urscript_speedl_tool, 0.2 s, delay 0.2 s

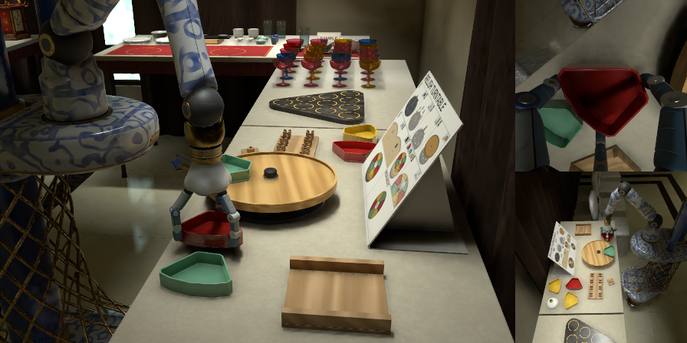R -106 530 958, 0 100 0, 95 0 30, 116, tips 0 -66 148, 59 33 147, -56 31 147. Base. Camera 574, -1 39 92, 100 2 0

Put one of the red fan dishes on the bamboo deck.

speedl(in_tool([0.167, 0.078, -0.119, 0.03, 0.00, 1.46]), a=5)
rq_move(74)
set_thumb([0.000, 0.000, 0.000])
set_index([0.000, 0.000, 0.000])
set_middle([0.000, 0.000, 0.000])
set_base([0.000, 0.000, 0.00])
